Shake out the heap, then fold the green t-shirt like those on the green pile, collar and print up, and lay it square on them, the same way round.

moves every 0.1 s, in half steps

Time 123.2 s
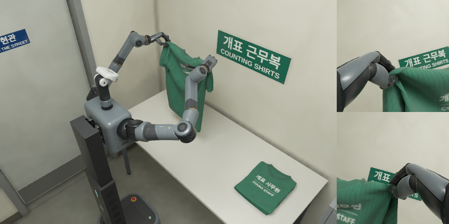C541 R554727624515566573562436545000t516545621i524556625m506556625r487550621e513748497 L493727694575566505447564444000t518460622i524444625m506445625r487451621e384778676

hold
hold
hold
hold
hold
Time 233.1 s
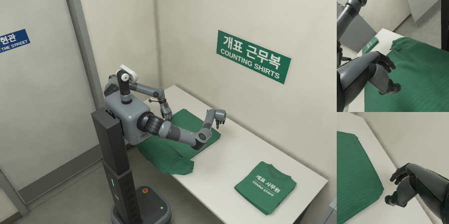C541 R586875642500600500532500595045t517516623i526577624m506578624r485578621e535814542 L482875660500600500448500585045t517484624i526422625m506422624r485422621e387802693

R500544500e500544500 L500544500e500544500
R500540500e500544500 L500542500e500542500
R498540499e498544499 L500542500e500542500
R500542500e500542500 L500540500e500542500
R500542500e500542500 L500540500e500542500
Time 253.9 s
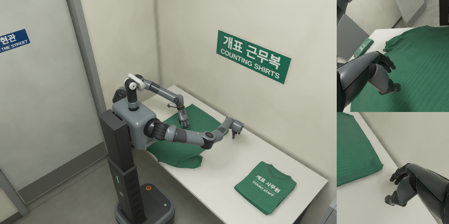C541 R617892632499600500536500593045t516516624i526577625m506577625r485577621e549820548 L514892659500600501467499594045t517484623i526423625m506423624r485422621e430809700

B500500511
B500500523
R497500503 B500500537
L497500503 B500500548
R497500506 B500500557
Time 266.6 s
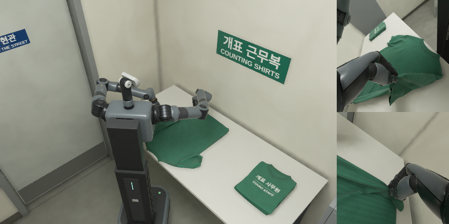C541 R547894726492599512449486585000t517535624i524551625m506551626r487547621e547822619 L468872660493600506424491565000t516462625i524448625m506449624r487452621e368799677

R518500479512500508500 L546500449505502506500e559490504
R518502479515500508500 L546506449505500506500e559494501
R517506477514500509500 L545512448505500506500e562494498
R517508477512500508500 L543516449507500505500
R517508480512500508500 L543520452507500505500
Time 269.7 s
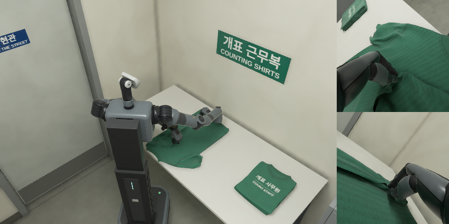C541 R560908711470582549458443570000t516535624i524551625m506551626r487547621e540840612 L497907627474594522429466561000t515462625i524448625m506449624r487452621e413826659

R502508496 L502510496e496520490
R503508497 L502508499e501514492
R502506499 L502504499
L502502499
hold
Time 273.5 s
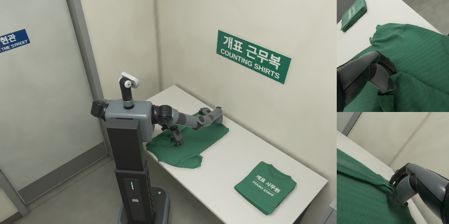C541 R561907710471582549458443570028t517523623i525568625m506568624r486568621e540840611 L498906627475594522429467562027t516475623i525432624m506432624r486432621e412829657

R522474473t499490501 L507452496493500492500
R522460473500498500500t500491500i500504500m500504500r500504500 L506442500492498491500t500504500i500497500m500496500r500496500
R510452481495496497500t501500500 L501442510492488488500
R492450491489496494500t500503500i500504500m500504500r500504500 L493448519492476488500t500504500i500497500m500497500r500497500e461480531
R478452493486496491500 L482452534495472488500i500497500m500498500r500497500e451478535
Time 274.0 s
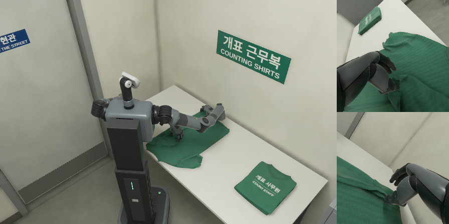C541 R563897705473586544454448572040t517517624i526573625m506573624r485573621e547835600 L499892629483598513419479555035t516479623i526428624m506427625r485427621e406825664

R470454490486496491500t500501500i500504500m500504500r500504500 L474454547495470488500t500503500i500497500m500497500r500497500
R461454486486496491500 L465460557495470488500t500503500i500497500m500497500r500497500
R456456486488496492500t500499500i500503500r500503500e528438468 L458464564495470488500t500503500i500497500m500497500r500497500
R451460484488494492500t500498500m500502500 L452468569494470490500t500503500m500498500
R450466485486494491500 L448472575494468490500
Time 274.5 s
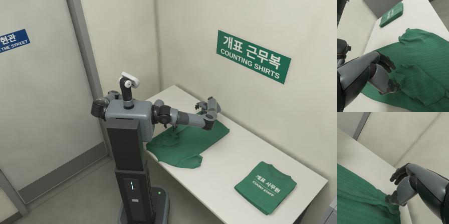C541 R552886700479592532447462576044t517517624i526577625m506577624r485577621e554820590 L488882645492600505405490531044t516483623i526423624m506423625r485423621e385824671

R450472485485496492500 L444480576496468490500m500499500
R450478488485496492500 L444484573496470490500
R454486490488494492500 L446490569496472490500
R457490493491492492500 L448494565496474493500
R458496494493488492500 L448500559497476497500
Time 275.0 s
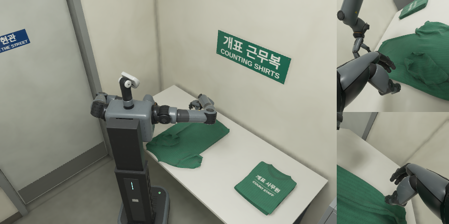C541 R539882697485597520441475577045t517516624i526577625m506578624r485577621e557807589 L474879664500600500400500504045t516484623i526423624m506422625r485423621e362825670

R458498497495486494500 L448500559500478500500
R458500497495486494500 L448500559500478500500
R455498500495486494500 L446500560500480500500
R453500501495486494500 L444502560501480502500
R453500504496486495500e500496518 L444502560501478502500
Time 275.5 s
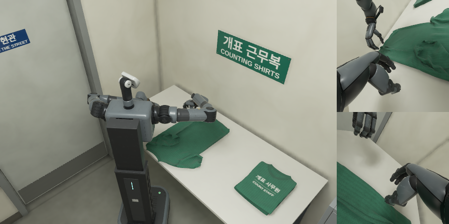C541 R527882696489598514430482570045t517516624i526577625m506578624r485577621e557806592 L460879680500600500401500485045t516484623i526423624m506422625r485423621e348823666

R453500504496486495500e500500521 L442502559500478500500e456484486
R451500505495486494500 L441502560500480500500
R450500507495488494500 L441502563500480500500
R450502509495488494500 L438506563500478500500
R448502511496486495500 L436506564501478502500
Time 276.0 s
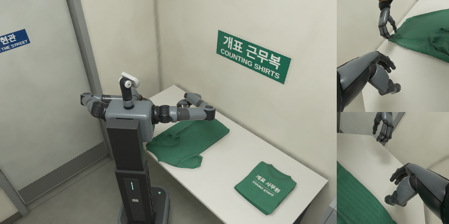C541 R515883698493599508422489561045t517516624i526577625m506578624r485577621e556808599 L444880696500600500406500465045t516484623i526423624m506422625r485423621e337820662

R448502511496486495500 L435504565501480502500
R447502512495486494500 L433506564500480500500
R445502513495486494500 L432508562500478500500
R445504516496486495500 L431508563500478500500
R448504516496486495500 L429510562500480500500
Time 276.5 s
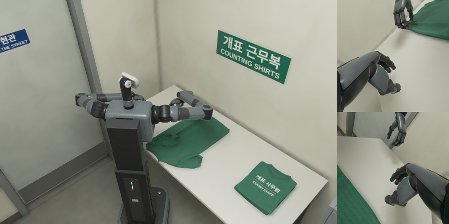C541 R500884701497600503414496551045t517516624i526577625m506578624r485577621e553814608 L426882713500600500415500448045t516484623i526423624m506422625r485423621e329817657

R452504515496488495500 L434510558501482502500
R459504514496490495500 L444508549501484502500e489488494
R470504511497492497500 L458506537500488500500
R478502508 L470504524500492500500
R489502502500498500500 L485502510
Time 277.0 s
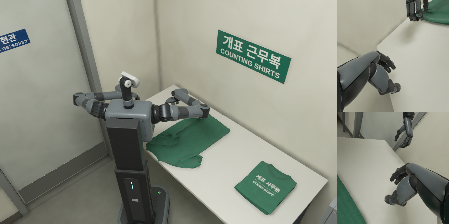C541 R492885704500600500410500545045t517516624i526577625m506578624r485577621e550819616 L414884724500600500421500438045t516484623i526423624m506422625r485423621e326814655

hold
hold
hold
hold
L500500500
B500500496
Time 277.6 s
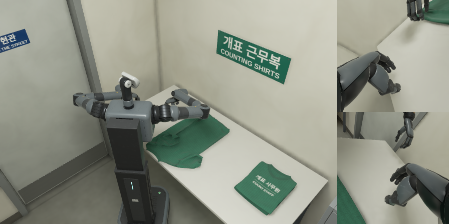C541 R492885704500600500410500544045t517516624i526577625m506578624r485577621e549819616 L414884724500600500421500438045t516484623i526423624m506422625r485423621e326814655

B500500489
B500500481
B500500473
R503500500 L503500500 B500500466
L503500500 B500500459
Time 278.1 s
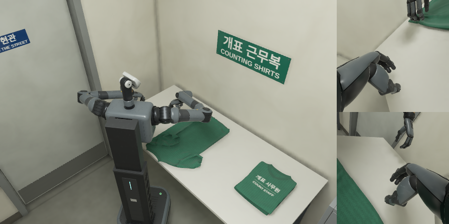C541 R503885698500600500415500552045t517516624i526577625m506578624r485577621e552819607 L427884725500600500416500446045t516484623i526423624m506422625r485423621e332814662

B500500454
R501500499 B500500448
B500500442
L501498498 B500500437
R501498498 B500500432
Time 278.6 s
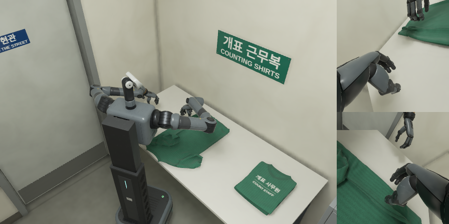C541 R527885679500600500427500569045t517516624i526577625m506578624r485577621e556819581 L458884721500600500407500464045t516484623i526423624m506422625r485423621e351814679

L503500499 B500500428
R501500498 B500500424
B500500420
B500500417
B500500415
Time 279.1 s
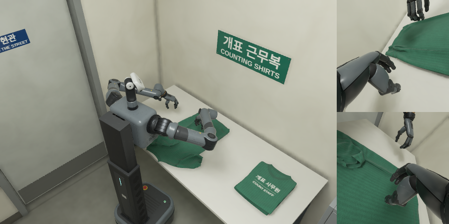C541 R553885646500600500450500587045t517516624i526577625m506578624r485577621e552819545 L499884706500600500400500493045t516484623i526423624m506422625r485423621e384814697

B500500415
B500500414
B500500414
B500500414
B500500415
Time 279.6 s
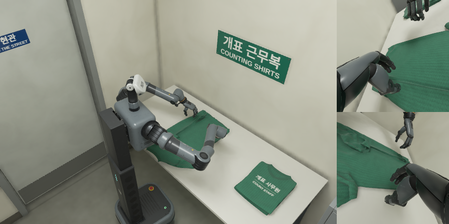C541 R567885608500600500477500597045t517516624i526577625m506578624r485577621e536819508 L533884681500600500402500521045t516484623i526423624m506422625r485423621e424814704

B500500417
B500500419
B500500423
B500500427
B500500431
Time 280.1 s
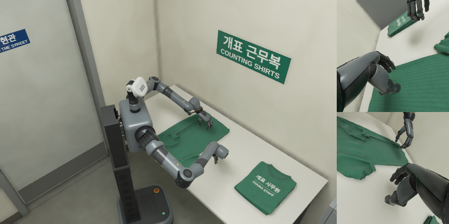C541 R570885566500600500506500600045t517516624i526577625m506578624r485577621e511819479 L559884646500600500413500549045t516484623i526423624m506422625r485423621e461814700

B500500436
B500500442
B500500448
B500500453
R499500503 L499498503 B500500460
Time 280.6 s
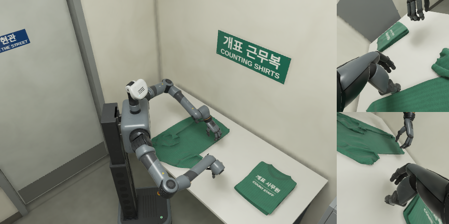C541 R564885534500600500528500596045t517516624i526577625m506578624r485577621e489819464 L571884614500600500426500567045t516484623i526423624m506422625r485423621e486814690

B500500467
L499500503 B500500474
R501498502 B500500481
B500500488
R500498503 L500500503
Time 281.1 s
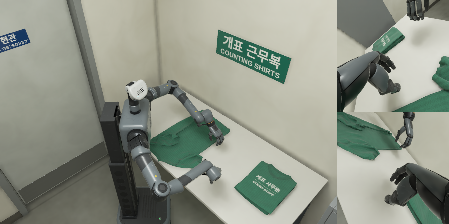C541 R561885524500600500536500593045t517516624i526577625m506578624r485577621e479819459 L573884603500600500431500573045t516484623i526423624m506422625r485423621e496814684

R500500503
hold
hold
hold
hold
E506500
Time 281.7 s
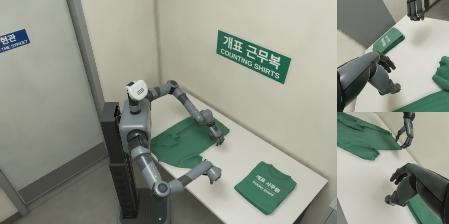C541 R561885524500600500535500594045t517516624i526577625m506578624r485577621e479819459 L573884604500600500431500572045t516484623i526423624m506422625r485423621e496814684

E527500
E558500
E592500
E621500
E641500
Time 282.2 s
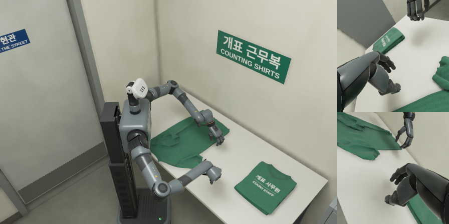C541 R561885524500600500535500594045t517516624i526577625m506578624r485577621e479819459 L573884604500600500431500572045t516484623i526423624m506422625r485423621e496814684

E650500
E648500
E633500
E609500
E575500
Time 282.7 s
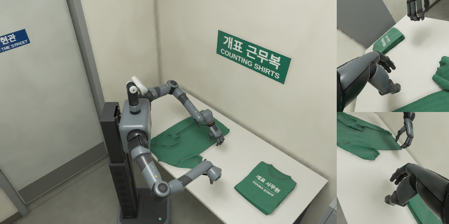C541 R561885524500600500535500594045t517516624i526577625m506578624r485577621e479819459 L573884604500600500431500572045t516484623i526423624m506422625r485423621e496814684

hold
hold
hold
hold
hold
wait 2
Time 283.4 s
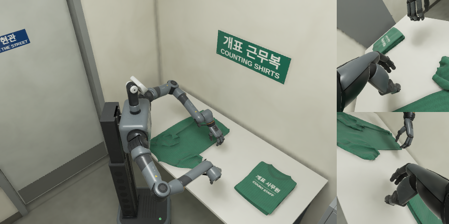C541 R561885524500600500535500594045t517516624i526577625m506578624r485577621e479819459 L573884604500600500431500572045t516484623i526423624m506422625r485423621e496814684

R496500509500496500500 L506500509
R491500520500490500500 L514500519500498500500
R488502533500484500500 L522500532
R485504543500478500500 L528504544500498500500
R482506555500474500500 L535506552500496500500
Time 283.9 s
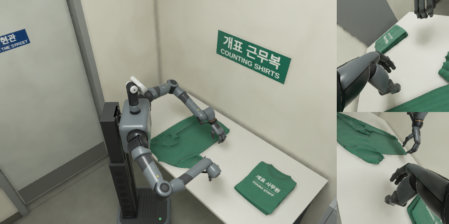C541 R558885532500600500522500597045t517516624i526577625m506578624r485577621e481821461 L578884611500600500430500571045t516484623i526423624m506422625r485423621e496813685

R478510560500470500500 L538508557500496500500
R477512562500468500500 L539510560500496500500
R477512562500468500500 L537512559500496500500
R476514561502468501500 L534514560500496500500
R477514559502470501500 L536516558500496500500
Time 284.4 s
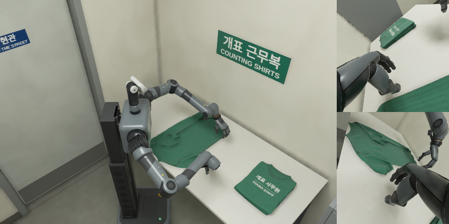C541 R552889548500600500493500600045t517516624i526577625m506578624r485577621e489826468 L588887627500600500428500569045t516484623i526423624m506422625r485423621e496812685

R476518561500470500500 L534518557501496498500
R477518562501470498500 L533520559501496498500
R475518562500468500500 L532520563500494500500
R475518565500468500500 L534522564500494500500
R473522569500470500500e533514551 L534528567500494500500
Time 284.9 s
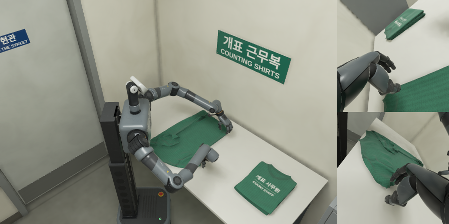C541 R545894565500600500465500594045t517516624i526577625m506578624r485577621e497832479 L598893643500600500425500566045t516484623i526423624m506422625r485423621e499816681

R473526569500470500500e532514556 L534534567
R478530558501470498500e526514554 L527538557501494498500
R484534542503472499500 L517542538503494499500
R490540522502482501500 L508546520
R496542507500494500500 L502548504
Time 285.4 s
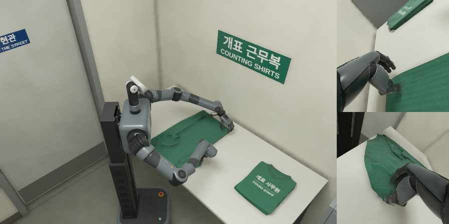C541 R541904577499600500445500584045t517516624i526577625m506578624r485577621e502836492 L603905654500600500422500563045t516484623i526423624m506422625r485423621e503822673

R498538499 L500542500
R499528497 L500530500
R498516499 L499516502
hold
L500500500
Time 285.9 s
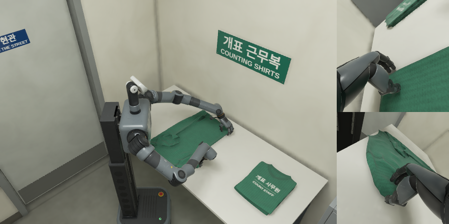C541 R541909577500600500445500584045t517516624i526577625m506578624r485577621e502838494 L603910654500600500422500563045t516484623i526423624m506422625r485423621e505826668

hold
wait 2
R500500500
L501498498
hold
hold
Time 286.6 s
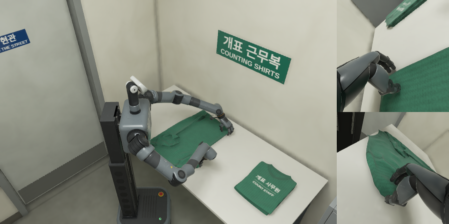C541 R541909576500600500445500584045t517516624i526577625m506578624r485577621e502838494 L603910654500600500422500563045t516484623i526423624m506422625r485423621e505826668

hold
R500500500
R500502500 L499502502
R500504500 L499504502
R500504500 L498506499
R500504500 L499506497
R498504499 L500504500
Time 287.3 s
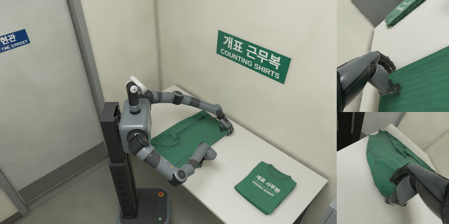C541 R541910576500600500445500584045t517516624i526577625m506578624r485577621e501838495 L603911654500600500422500563045t516484623i526423624m506422625r485423621e505827667

R498504499 L500504500
R500504500 L500504500
R500504500 L500504500
R500504500 L500504500
R500504500 L498504499
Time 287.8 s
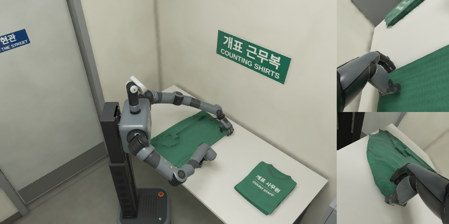C541 R541911576500600500445500584045t517516624i526577625m506578624r485577621e501839495 L603912654500600500422500563045t516484623i526423624m506422625r485423621e506827666

R500504500 L498504499
R500504500 L500506500
R500506500
Rt500503500i500499500r500496500 L499504502t501498500r500505500
Rt500508499i500497500m500499500r501494500 L496504502t501493500i500503500m500502500
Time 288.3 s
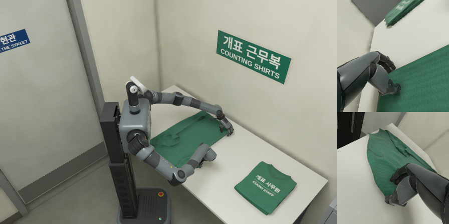C541 R541912576500600500445500584044t517516624i526577625m506578624r485577621e501839495 L603913654500600500422500563045t516484623i526423624m506422625r485424621e506827665

R500504500t501516497i499492499m500496499 Lt501495500i500504500m500505500
Rt502524494i499486498m500493499 L496506502i500504500
Rt503526492i499484496m500491498r500497500 Lt500497500i500504500m500505500r500504500
Rt502519494i499487497m500491499r500496500 L496506502t500497500i500504500m500504500
Rt501512496i499490498m500492499r501494500 Li500504500m500505500r500505500
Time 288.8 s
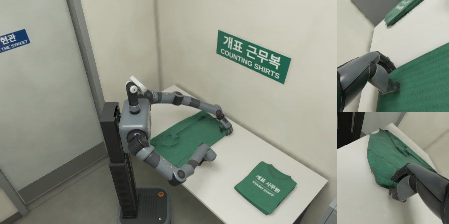C541 R541912576500600500445500584006t519543618i525562622m506569623r485570621e501839496 L603913654500600500422500563035t516479623i526428624m506428625r485429621e505827666

R500502500t500506499m500494500r501494500 Lt500497500i500504500m500505500
R500504500t501509497i499491498m500494499r500495500 L496504502t500497500i500504500m500505500r500505500
Rt501508497r500495500 L495506504i500504500m500504500
Rt501511496i499489497m500494499r500496500 Lt501492500i500504500m500505500r500505500
L496506502t500492501i500504500m500504500r500504500
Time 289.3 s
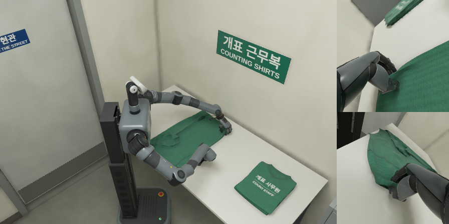C541 R541912576500600500445500584001t519544619i525561623m506563623r486561621e501839495 L602913655500600500422500563023t516475623i525435624m506436625r486436621e504827668

Rt501513495i499488496m500494499r500498500 Lt500490500i500504500m500505500r500505500
Rt501515493i499486495m500493498r500497500 L498506503t501496500i500504500m500504500r500504500
L498506503t501495500i500504500m500505500r500506500
R503504499 Lt501496500i500504500m500505500r500506500
L499504502i500504500m500506500r501506500
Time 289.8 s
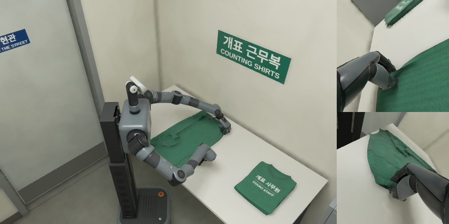C541 R541912577500600500445500584000t519545619i525561624m506561623r486558621e501839495 L601912656500600500422500563007t517466624i525441625m506443625r487444621e504827669

Rt502515493i499485495r500499500 Lt500495500i500505500m500506500r501506500
Rm500493498 L500506500i500505500m500506499r501506500
Rt502516493 Lt500495500i500505500m500506499
Rr500499500 Lt500499500i499506500m500506499
Ri499484494m500493497 Li499507499
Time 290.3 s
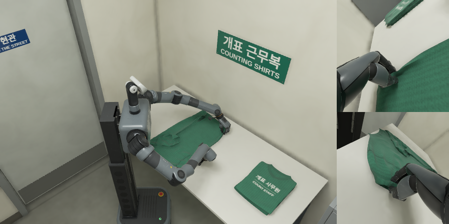C541 R541912576500600500445500584000t519544620i525561624m506561624r487557621e501839496 L601912656500600500422500563001t516464625i524445626m506448626r487452621e504827669

Rt502517492r500499500 Lt501494498i500505498m500503498
Rr500499500 Lt502481494i499509496m500506497
Lt504470489i499514494m500509495
Lt505464484i499517491m500512493
Lt505464484i499517492
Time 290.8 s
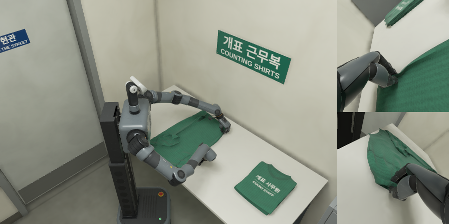C541 R541912576500600500445500584000t519544620i525561624m506561624r487556621e501839496 L601912656500600500422500563000t516465625i524449625m506449626r487452621e504827669

Lt505464484
hold
Lm500513493
R500496500 L500502500
R500484500 L499498502
R499468504 L499488502
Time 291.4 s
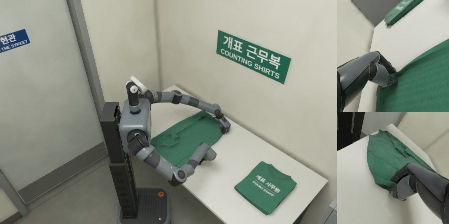C541 R541910577500600500445500584000t519545620i525561624m506561624r487556621e501839495 L601912656500600500422500563000t516463624i524447625m506448626r487452621e503827670

R496454507m500492497 L498478503
R490442510 L494472505
R487436515r500499500 L490470508
R483436522t502518492 L490470510
R478440526 L491470513498500499500
